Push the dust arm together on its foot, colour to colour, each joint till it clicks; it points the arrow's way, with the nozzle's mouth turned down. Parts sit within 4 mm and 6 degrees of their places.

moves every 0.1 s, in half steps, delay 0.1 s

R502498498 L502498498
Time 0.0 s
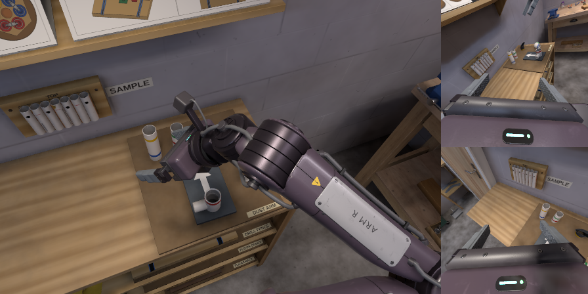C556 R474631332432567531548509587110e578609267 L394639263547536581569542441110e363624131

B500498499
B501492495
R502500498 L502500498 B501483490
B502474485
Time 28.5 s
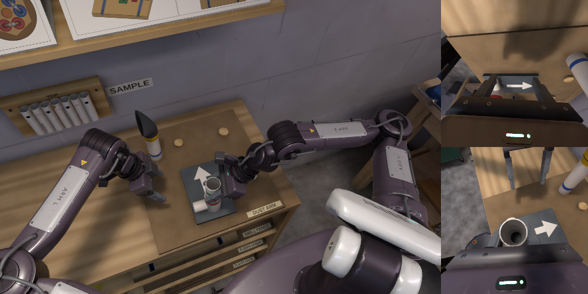C556 R498702346436577493488499599041e614654367 L465708353543590509479500598078e420640273

R512534497
R514544496499500492500
R514546498499500490500
R514544496
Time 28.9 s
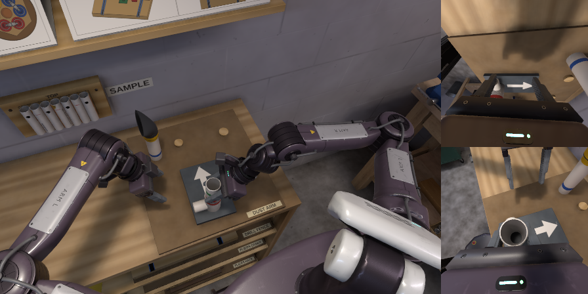C556 R498702346436577493488499599041e614654367 L464708353543590509479500598078e420640273

hold
hold
R510528497499500494500
R506514497500500496500
R504504498500500498500
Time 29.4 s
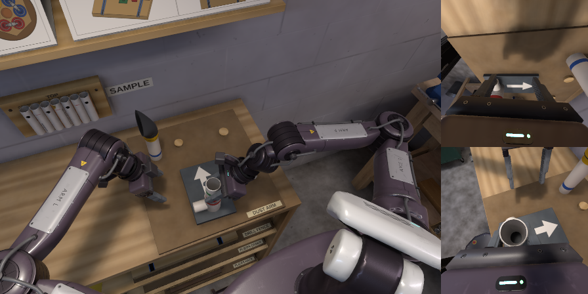C556 R498702346436577492488500599041e614654367 L464708353543590509479500598078e420640273

R502494498500500500500
R502492498
hold
hold
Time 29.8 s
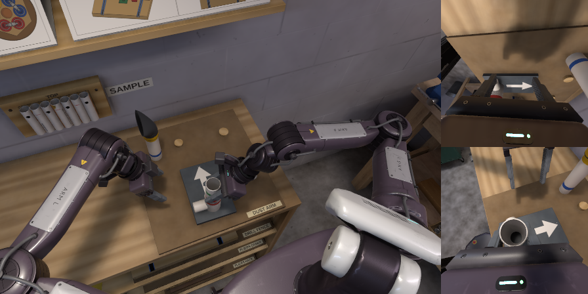C556 R498702346436577492488500599041e614654367 L464708353543590509479500598078e420640273

hold
R502496498500500500529
R502498498
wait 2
R504502498
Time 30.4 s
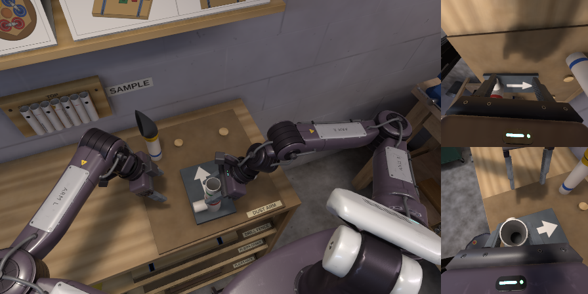C556 R497702345436577492488499599064e614654367 L465708353543590509479500598078e420640273

R506502499
R512492501
R520478500
R538456502
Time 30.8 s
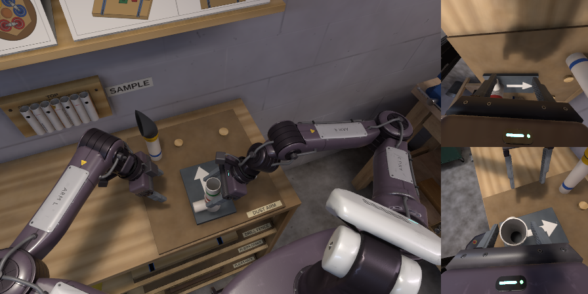C556 R499701346436577492488500599070e616653366 L464708353543590509479500598078e420640273

R553438508500500502500
R557438526499496510500
R553446546494490521500e595498451
R542468570491488529500e589512446
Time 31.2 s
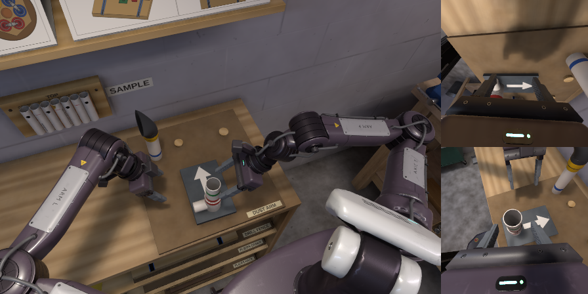C556 R510688350433573491486500599070e633650359 L464708353543590509479500598078e420640273

R530488587492488533500 L504500500
R517506595492488535500 L511500505
R509518598492488533500 L521500512
R503526596494490533500 L539496524502500500500
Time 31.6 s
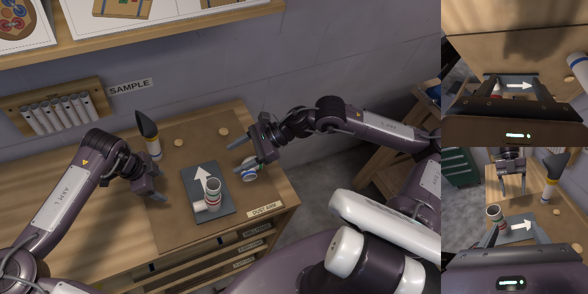C556 R515687369418553479476501597070e642655352 L466708354543590509479500598078e420640275

R496530593494490533500 L558494536502500498500
R492534591491490531500 L573490544502500498500
R488536592491492529500 L582490549
R484540590493494529500 L584490547
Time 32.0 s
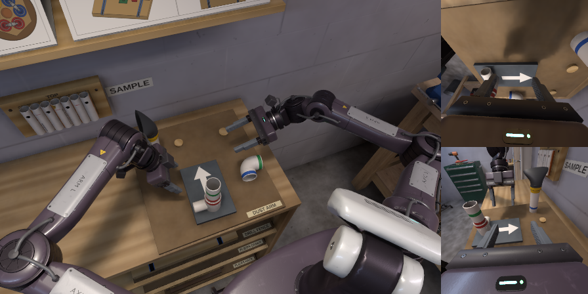C556 R514694391410531469468501595070e633662357 L480707363544589510479499598078e425640287

R481540587491494527500 L585490545
R479538581491494525500 L585490543
R480532573492496523500 L587490539e553494563
R488522552496498515500 L590492534e557490558
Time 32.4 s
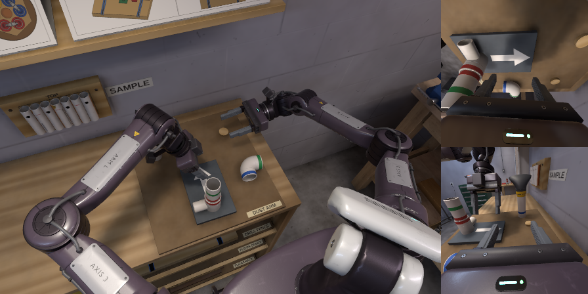C556 R510703410408510463463500593070e611669365 L499705373544589510479500598078e436639301

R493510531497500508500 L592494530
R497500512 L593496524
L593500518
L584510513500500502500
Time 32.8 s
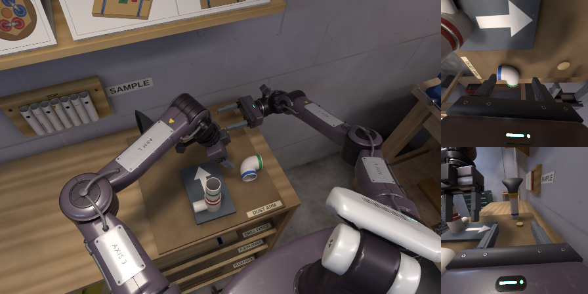C556 R509705416407503462462499593070e604670366 L519704380544589510479499598078e449639312

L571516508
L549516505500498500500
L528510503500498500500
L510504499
